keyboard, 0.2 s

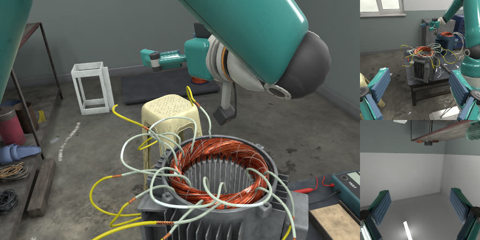R -20 143 475, -58 14 80, -80 7 -60, 96. L -614 66 512, 99 16 0, 0 4 -100, 96. Camera 739, -2 52 86, 100 4 0

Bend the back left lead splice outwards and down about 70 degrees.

R> x17
